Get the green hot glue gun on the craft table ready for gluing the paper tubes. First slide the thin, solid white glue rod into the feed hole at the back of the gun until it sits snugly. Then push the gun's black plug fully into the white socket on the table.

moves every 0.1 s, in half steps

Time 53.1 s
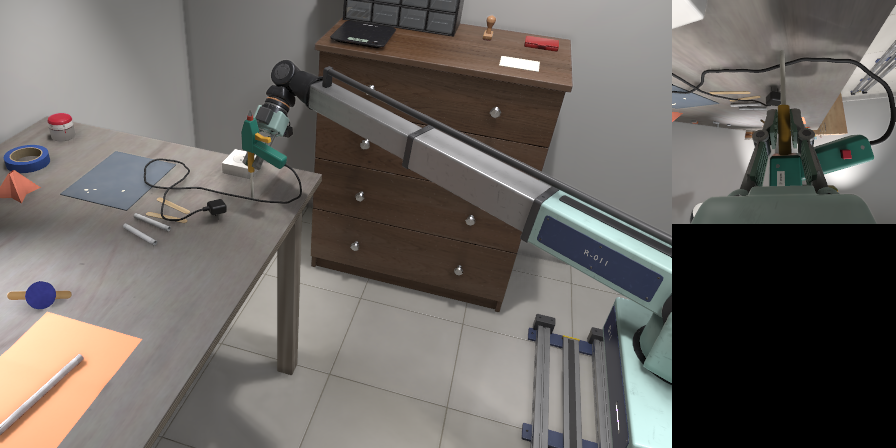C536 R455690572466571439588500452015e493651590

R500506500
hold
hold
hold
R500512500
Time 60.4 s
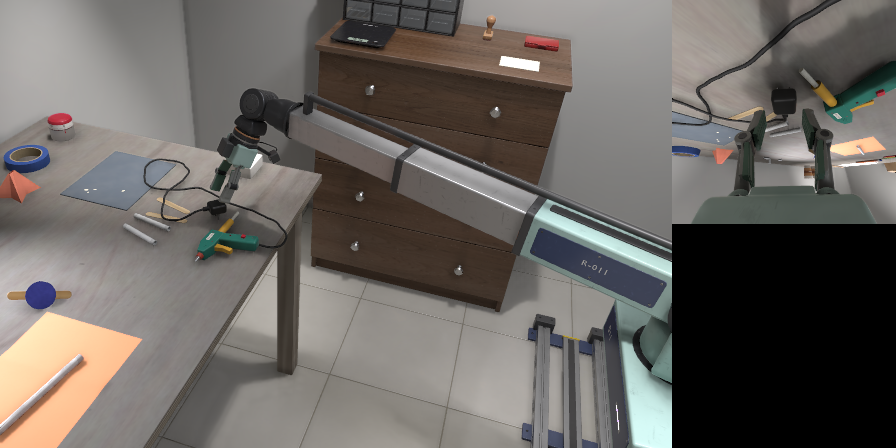C536 R438700551460589477550500413047e482650550

R488544492
R489536495
R493524496
hold
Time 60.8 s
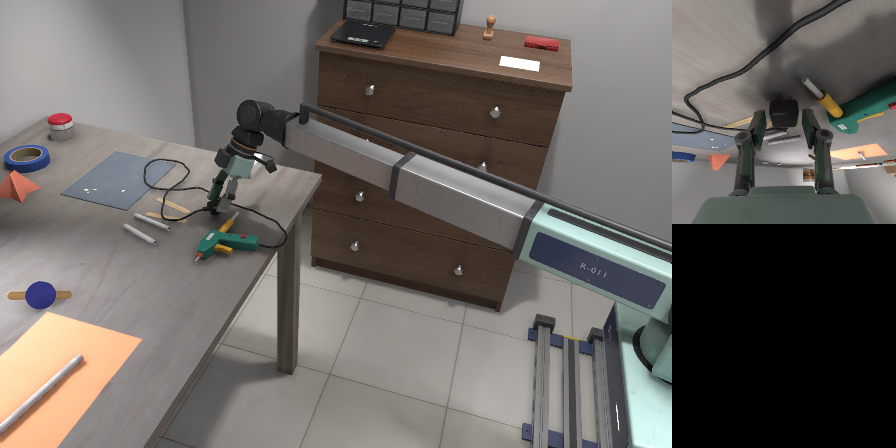C536 R437706550460589477550500414047e480656549

hold
R498502499500500500460
R500500500500500500460
R500500500500500500460
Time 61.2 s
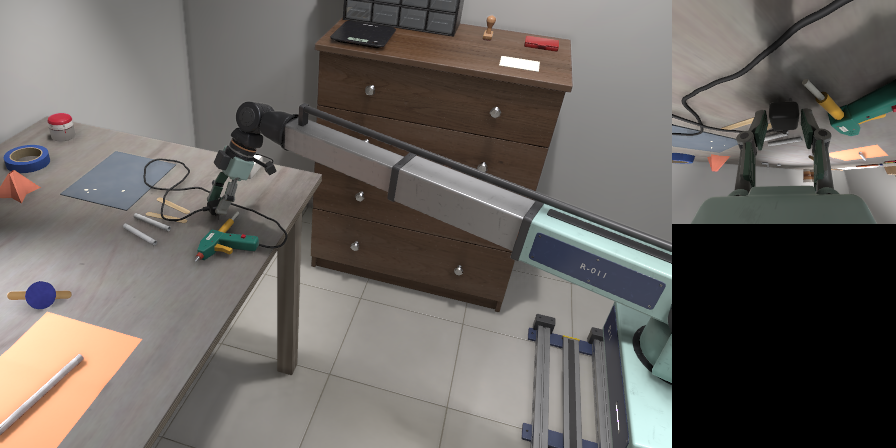C536 R436706550460589477550500414036e480657549

R500500500500500500464
hold
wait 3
R500486500
R500468500
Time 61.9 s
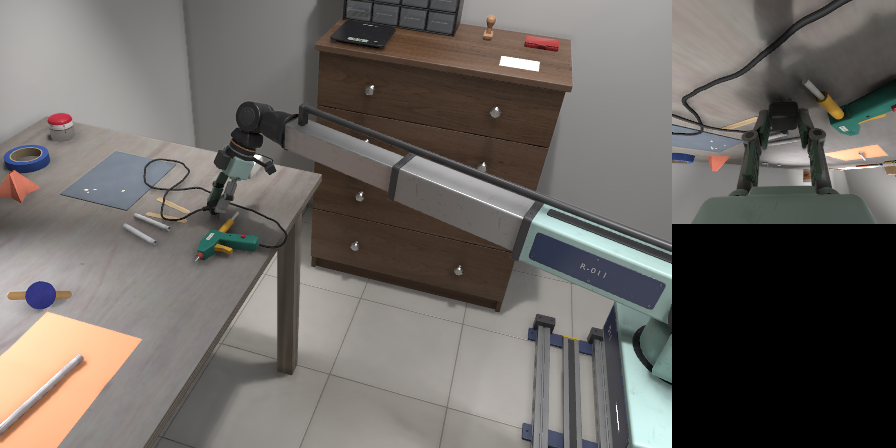C536 R436706550460589477550500414035e480656549

R500436500
R501410503
R502388514500504500500
R505384534500510500500
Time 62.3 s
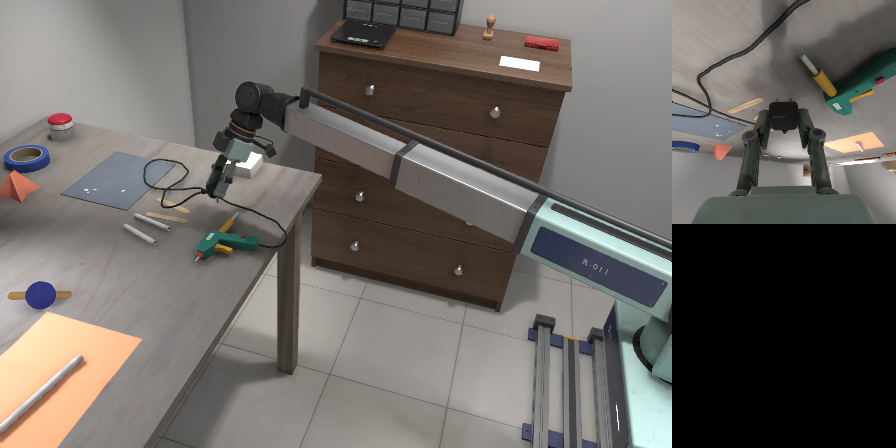C536 R436692551460589477550500413035e480646549

R509416572501528498500
R514456607499544497500
R517496636499558497500
R520516648499562497500
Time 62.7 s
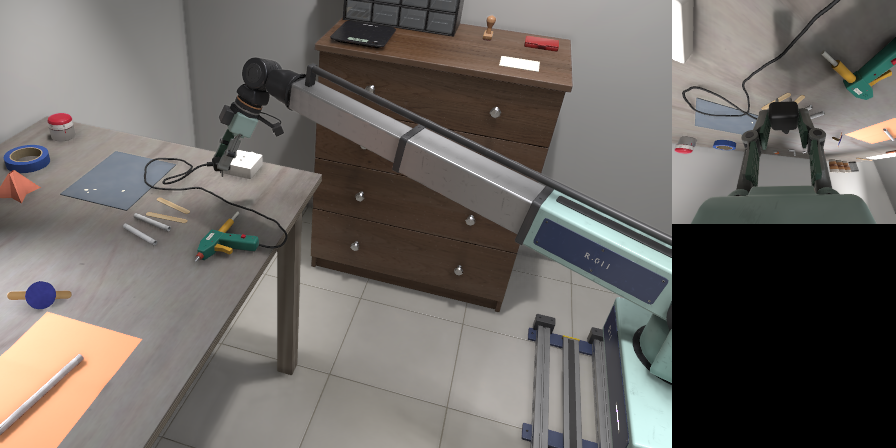C536 R438685566458590486529499404035e482637558

R521526651501562498500
R521528651502562496500
R519528650502562496500
R521528647502560496500
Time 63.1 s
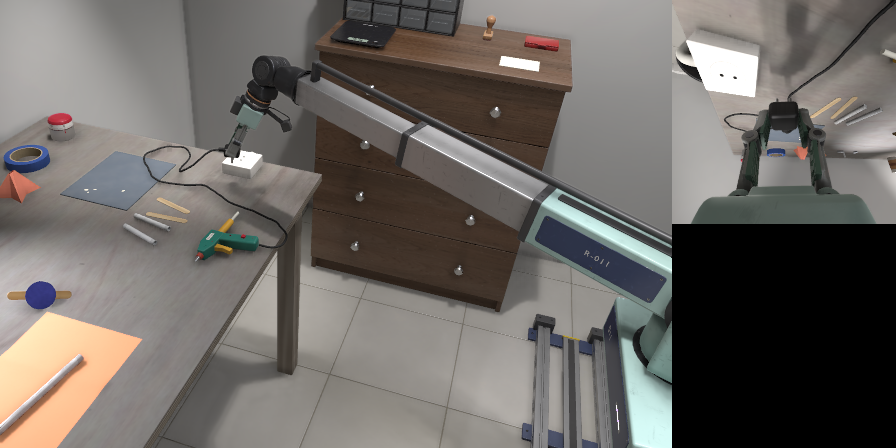C536 R442689590457590501496499400035e485640572

R519528628502554496500
R516528606501546498500
R511528572501532498500
R505526543
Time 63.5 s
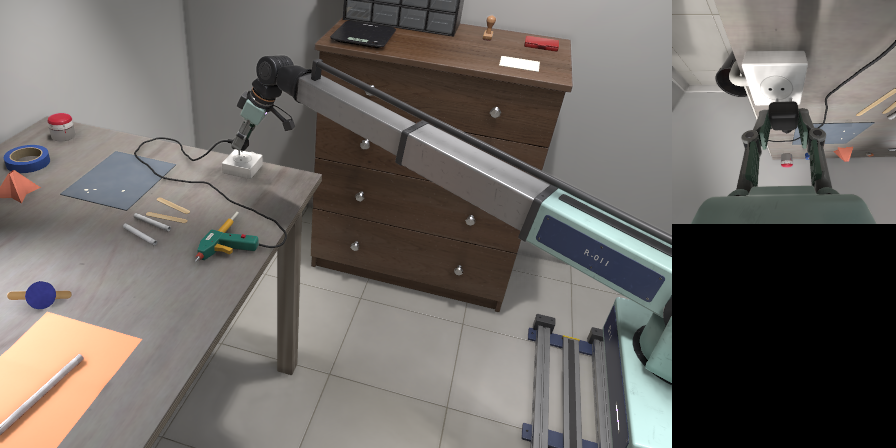C536 R444694606460591511473499404035e486643583

R503520521
hold
R501504503502502501500
hold
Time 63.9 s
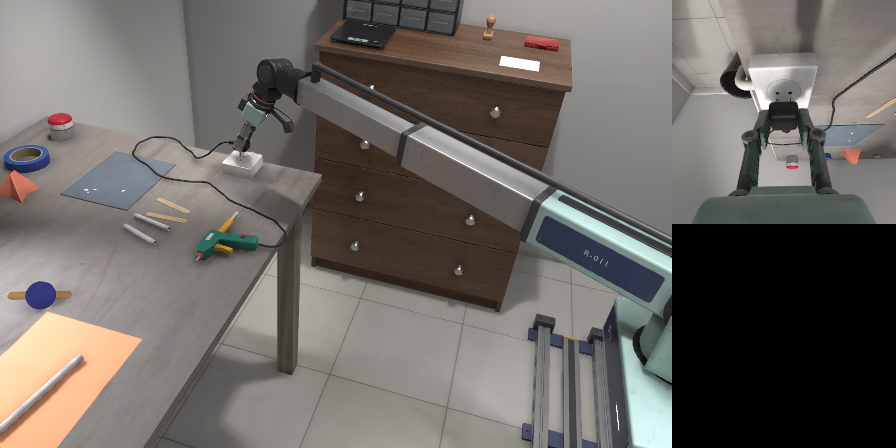C536 R444696608460591512471500404035e485646584

hold
hold
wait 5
R500508500498500499500
R500514500
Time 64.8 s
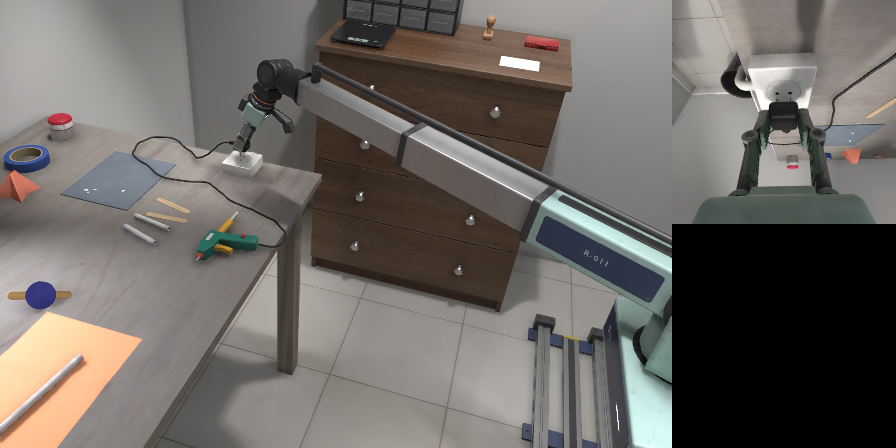C536 R444696607460591512471500404035e486646584

R500520500
R500520500
R500520500
R500524500
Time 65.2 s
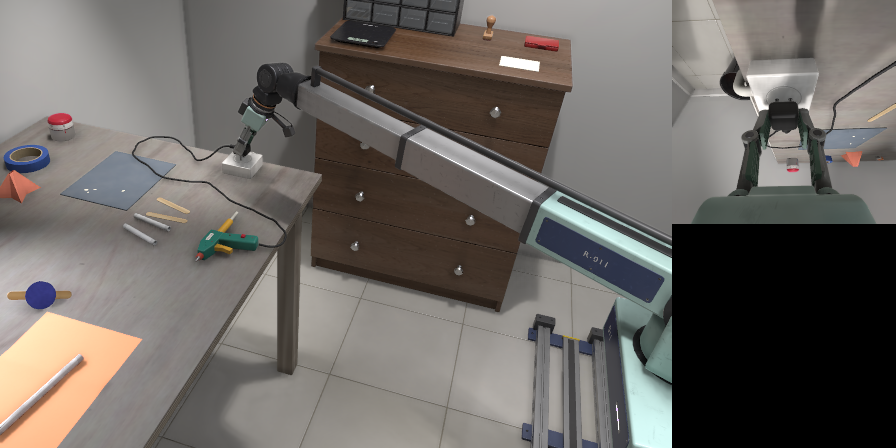C536 R444698607460591512471500404035e486648584

R497528501
R495532502
R495536502
R492538503
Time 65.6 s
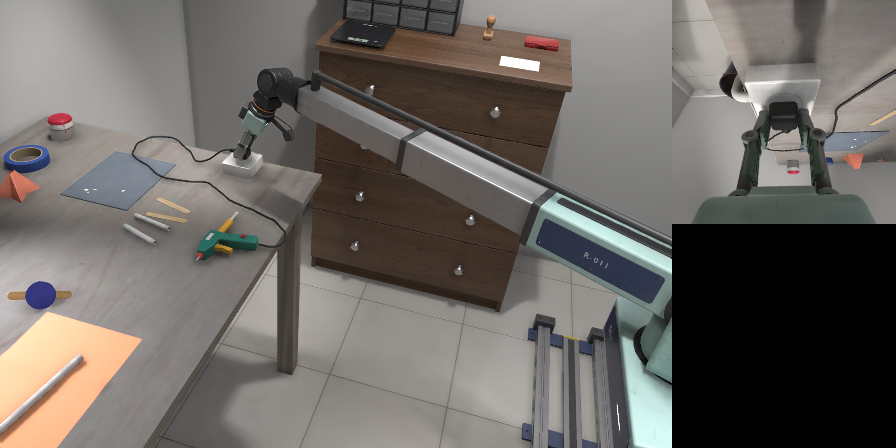C536 R444701607460591512471500404035e485651584

R492542503
R489546504
hold
R489540504
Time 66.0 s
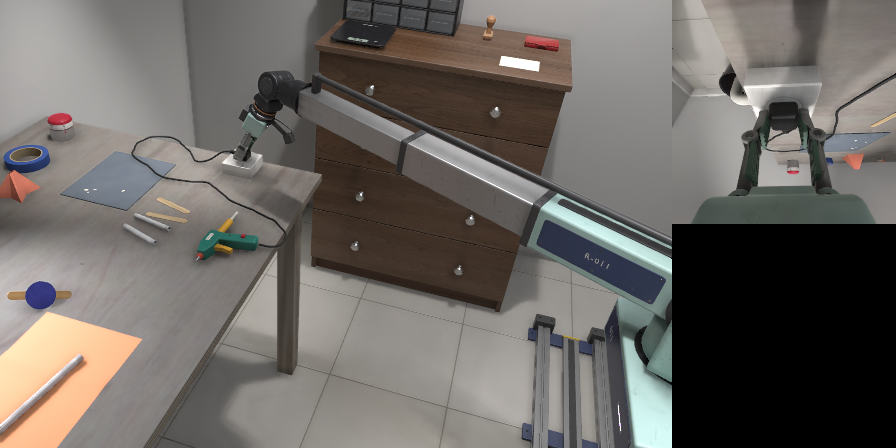C536 R444703607459590512471500404035e486653584

hold
hold
hold
hold
R494526504
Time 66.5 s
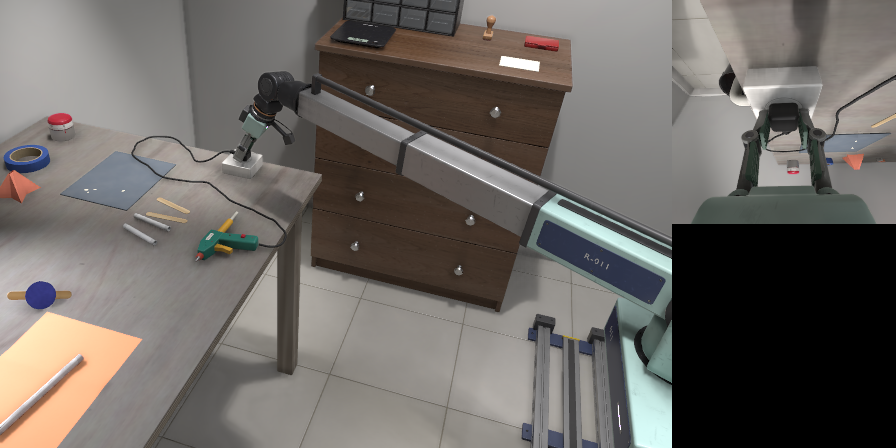C536 R444703607459590513471500404035e486654584

R495516502
R497508501
R500500500
R500498500
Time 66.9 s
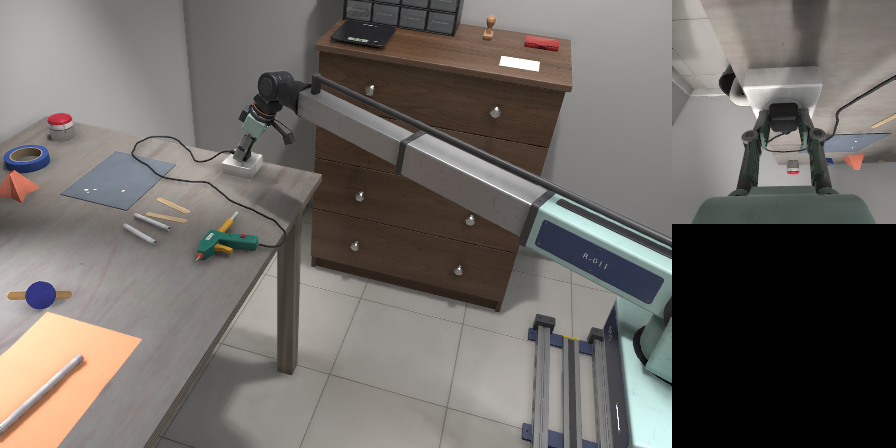C536 R444703607459590512471500404035e486653584

hold
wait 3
R500498500498500499513
hold
hold
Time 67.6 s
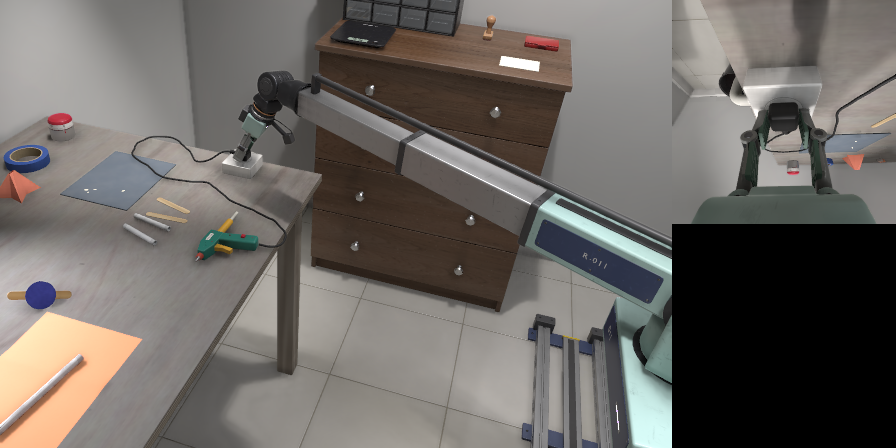C536 R444703607459591512471500404044e486653584

hold
hold
hold
R503494499
R505484498
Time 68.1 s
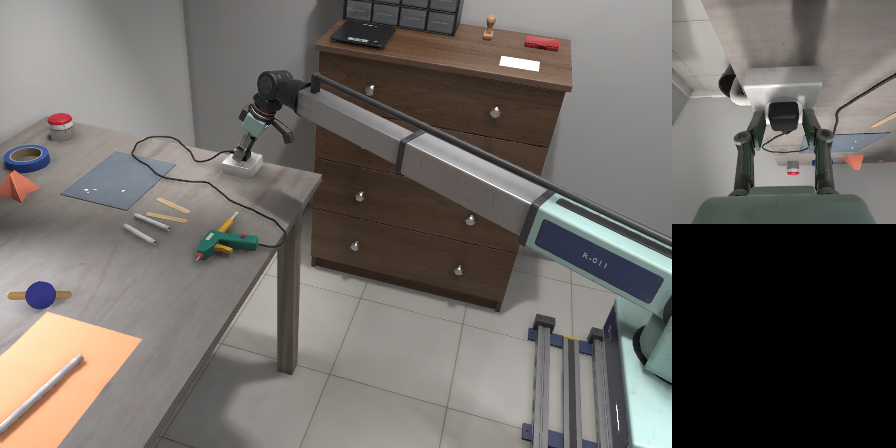C536 R444703607460591512471499404048e486652584

R513466496
R523446494
R534426490500500500523
R546410487
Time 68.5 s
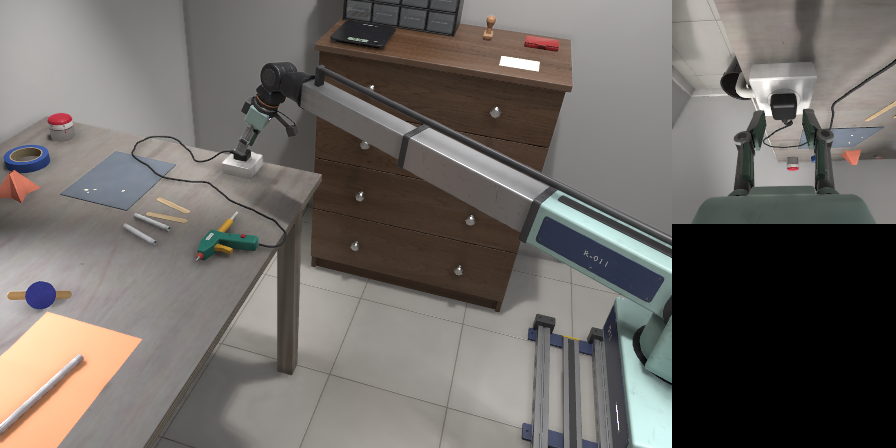C536 R447696607460591512471499404048e488646583

R553406484500500500540
R553410484500500500535
R546428485500500500522
R535446488
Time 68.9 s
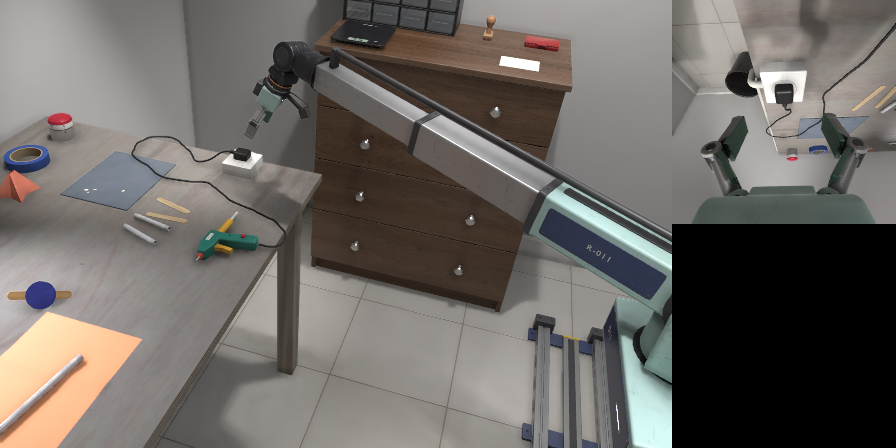C536 R455682604460591512471499404096e496634581

R524466492
hold
hold
hold
